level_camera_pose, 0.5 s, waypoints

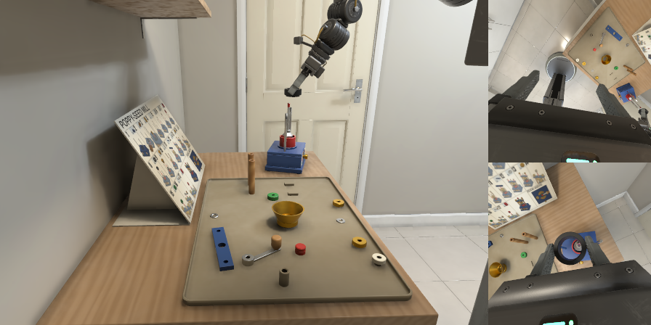R 164 134 1106, -57 82 11, 19 0 98, 58. L 240 -157 423, 0 100 0, -51 0 86, 110. Base. Camera 1275, 0 34 94, 100 1 0
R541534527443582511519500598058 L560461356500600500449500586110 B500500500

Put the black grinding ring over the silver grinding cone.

R539535531445582515526500597045
